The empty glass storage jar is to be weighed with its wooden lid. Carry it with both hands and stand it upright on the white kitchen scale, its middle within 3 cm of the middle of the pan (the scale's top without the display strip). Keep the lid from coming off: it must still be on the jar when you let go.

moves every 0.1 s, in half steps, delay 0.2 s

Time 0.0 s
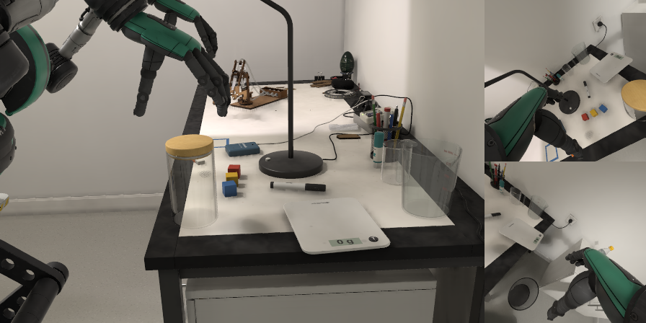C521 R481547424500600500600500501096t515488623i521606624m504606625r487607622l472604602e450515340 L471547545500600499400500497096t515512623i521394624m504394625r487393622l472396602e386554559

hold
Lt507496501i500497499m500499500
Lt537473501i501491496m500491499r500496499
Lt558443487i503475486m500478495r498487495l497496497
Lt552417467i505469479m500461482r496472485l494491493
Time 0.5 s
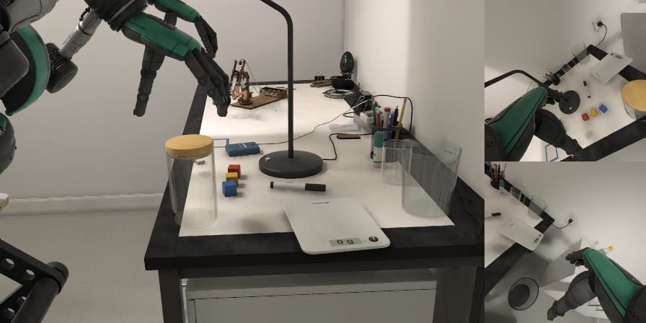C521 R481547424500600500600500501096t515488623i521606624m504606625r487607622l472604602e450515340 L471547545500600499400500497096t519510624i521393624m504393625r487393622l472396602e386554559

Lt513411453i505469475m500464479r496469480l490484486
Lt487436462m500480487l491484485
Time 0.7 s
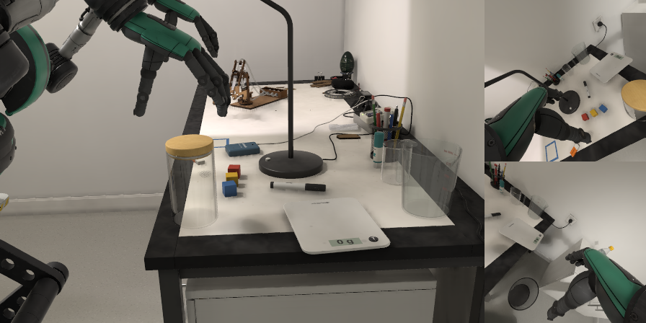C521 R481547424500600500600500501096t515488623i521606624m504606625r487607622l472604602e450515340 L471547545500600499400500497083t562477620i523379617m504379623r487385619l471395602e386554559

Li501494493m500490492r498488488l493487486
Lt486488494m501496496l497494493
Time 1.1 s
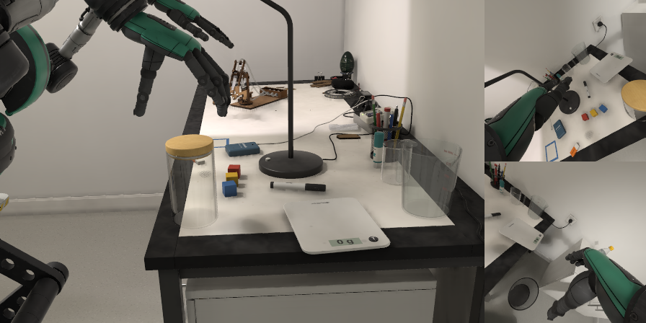C521 R481547424500600500600500501096t515488623i521606624m504606625r487607622l472604602e450515340 L471547545500600499400500497032t562400576i527358599m504348604r483357599l461380589e386554559

Rt537527501i501509496m500509499r500504499 Lm500497497
Rt558557487i503525486m500522495r499513495l497504497 Lt499499499i500499498l499498497
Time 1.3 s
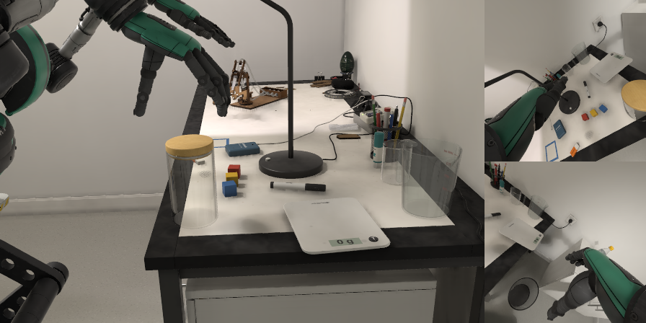C521 R481547424500600500600500501096t515488623i521606624m504606625r487607622l472604602e450515340 L471547545500600499400500497029t558398576i526358599m505349605r482355597l461379588e386554559

Rt552583467i505531479m500539482r497528485l494509493
Rt513589453i505531475m500536479r495531480l490516486 Lm500498498l500498497
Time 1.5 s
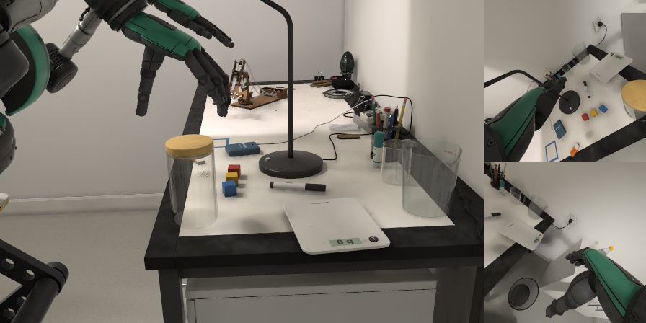C521 R481547424500600500600500501096t537500625i522610622m504611625r487609621l472604602e450515340 L471547545500600499400500497029t556397576i526359599m504347603r482355597l461379588e386554559

Rt487564462l491516485 Lm500500499l500498497
Ri501506493m501510491r498511489l493513486 Lm500500499
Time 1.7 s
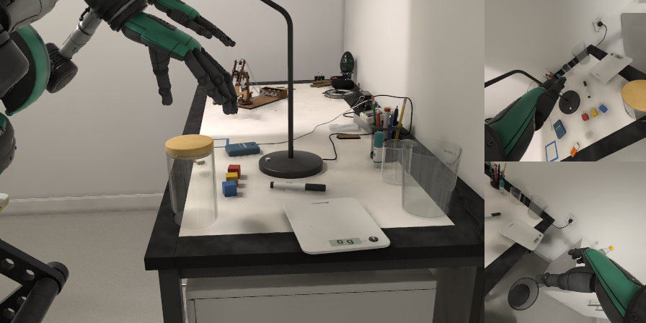C521 R481547424500600500600500501067t579553604i525633609m504637616r486627613l469608600e450515340 L471547545500600499400500497030t556396575i527357597m504346602r482355597l460379588e386554559

Rt486512494i500501498r499505494l497506493
Rt492505499r500503497l498503496 Lm500499498
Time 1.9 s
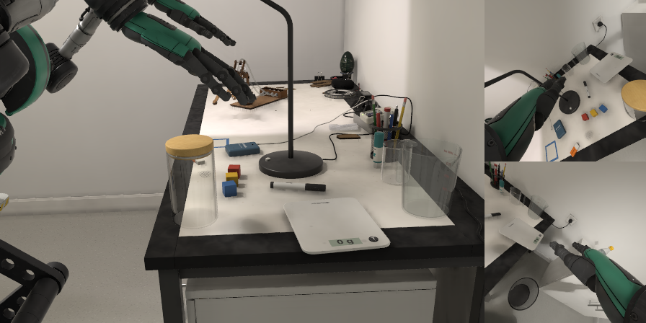C521 R481547424500600500600500501037t567596579i527643597m504651604r483641602l463618591e450515340 L471547545500600499400500497030t556396575i527357597m504347603r482355597l461379588e386554559

R498502506503500499500i500500499l499502497 L498502496496498499500m500498497
R497504515509502501500 L497504491491496499500
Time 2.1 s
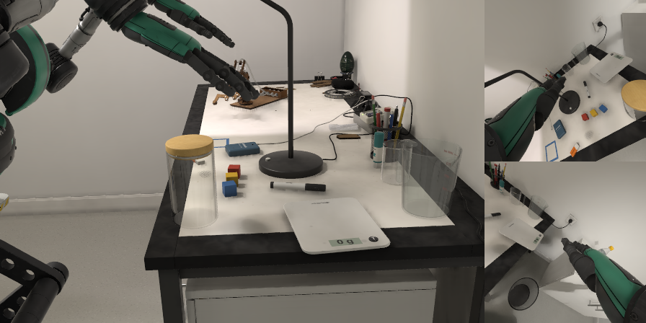C521 R481547424500600500600500501031t560602576i526641600m505653602r482644598l461621588e450515340 L471547545500600499400500497029t556396575i527357597m504348604r482355597l461379588e386554559

R492512533520506499500t499501499i500501499 L496512478481492496500
R489522555530510499500i500501499 L493522464470488494500
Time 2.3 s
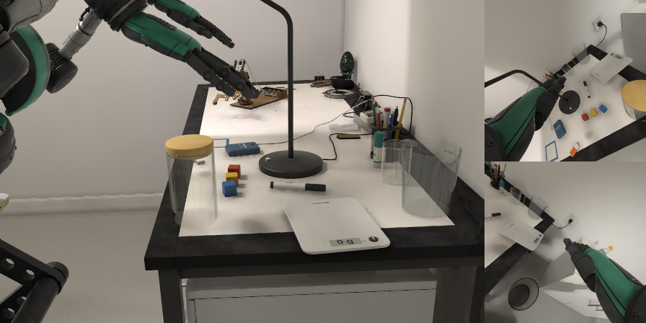C521 R481547425500600502600500501029t556603576i526640601m505653602r482645597l461620589e450515340 L471547545500600497400500497028t556396575i527357597m504349605r482355597l461379588e385555558

R484534576542512500500i501504495 L491534453460482492500
R481542591550514498500 L489542446451480490500
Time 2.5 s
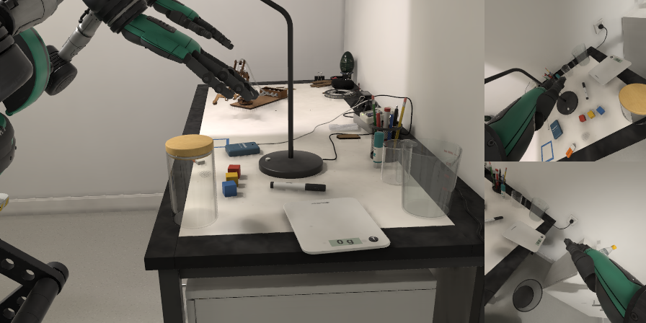C521 R480548429501600510600500499028t556603575i526640602m505653602r482645598l461620589e451517341 L471549542502599490400501493028t556396575i527357597m504349605r482355597l461379588e384559557

R480550596554514499500e525542527 L489550442446478490500
R480554596554514499500e526546533 L490554440445478489500
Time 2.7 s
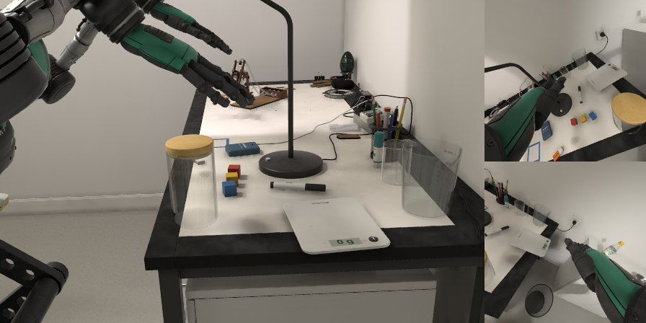C521 R479552438501597524600500494028t556604575i526641600m505653602r482645598l461620589e454521344 L470552536506597476401503486028t556396575i527357597m504349605r482355597l461379588e382567554

R483558592556516500500e527558535 L491556443445476489500
R482562590557516498500e527572543 L491560446445476489500
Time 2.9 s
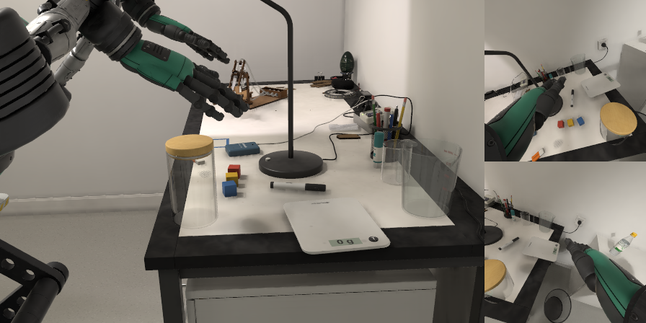C521 R477557448504591542599501489028t556604575i527641600m505653602r483645598l461620589e457525347 L469557529513590459403504478028t556396575i527357597m504349605r482355597l461379588e378577549

R483564585557516498500e523582545 L495562451446478490500
R484564579557516498500e516592547 L496564453446478490500
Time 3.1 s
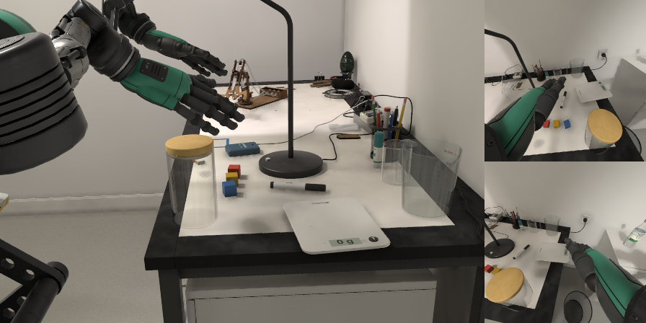C521 R476563458507581558599503484028t556604575i527641600m505653602r483645598l461620589e459532352 L469562523521580444405503469028t556396575i527357597m504349605r482355597l461379588e373587540

R488564574557516498500e505614545 L498564457445478489500
R490566568557514498500e488644543 L497564462445478489500
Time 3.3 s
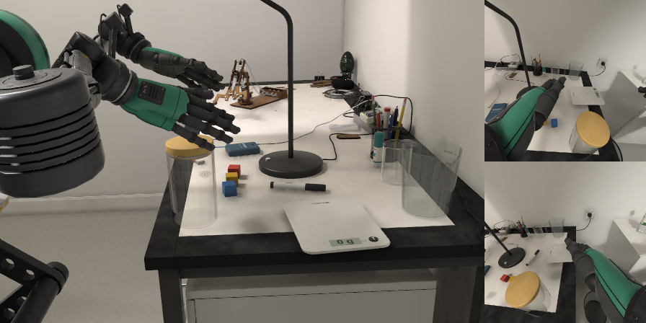C521 R474569468511568572598506479028t556604575i527641600m505653602r483645598l461620589e461541357 L468569518528567432408500462028t556396575i527357597m504349605r482355597l461379588e368595529

R491566559557516498500e463662536 L500564468447478488500e432524383
R493566549557516498500e441664530 L501564474446478490500e420492411
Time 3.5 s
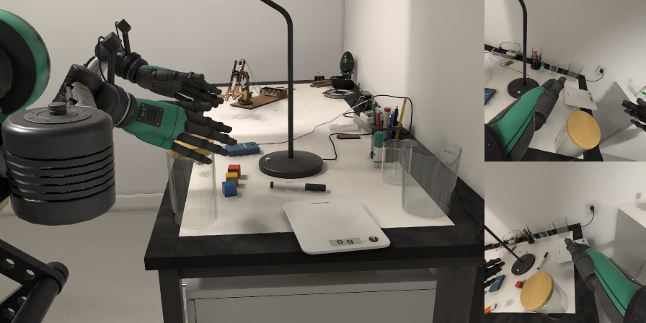C521 R474574475515553583596510476028t556604575i527641600m505653602r483645598l461620589e461554361 L469575513537551423411495455028t556396575i527357597m504349605r482355597l461379588e362601515

R494560540554516499500e424650523 L501562481446478490500e424476438
R497558529550516498500e405642517 L502558487451478490500e440476454
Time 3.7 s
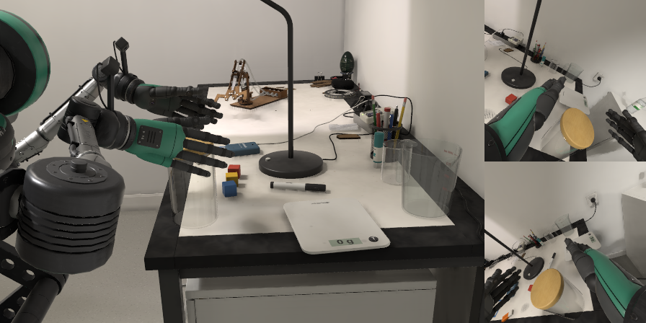C521 R473580481520536591595515473028t556604575i527641600m505653602r483645598l461620589e456570364 L469581510545535418414490449028t556396575i527357597m504349605r482355597l461379588e355600506

R499550519543514498500e390630514 L503550492460482492500e458480469
R500544510533510498500e383610512 L502542497470488494500e474486482
